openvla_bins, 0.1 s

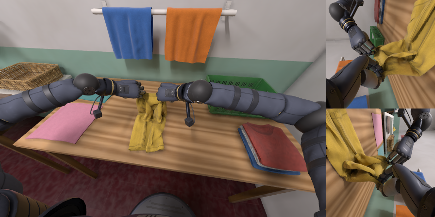R 13 -52 536, 2 -4 100, -100 -8 1, 1, tips 16 41 123, 21 57 125, 5 57 125, -12 52 122, -28 55 109. L -128 -68 546, 12 -5 99, -99 -6 11, 0, tips 16 -42 121, 21 -57 125, 4 -57 124, -12 -53 121, -27 -55 109. Base. Head 8 45. Camera 502, 0 -71 -71

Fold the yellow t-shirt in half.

128 133 127 132 129 128 0 128 128 128 128 128 128 128 128 128 128 128 128 128 128 128 128 133 127 132 129 129 0 128 128 128 128 128 128 128 128 128 128 128 128 128 128 128 128 128 128 128 128
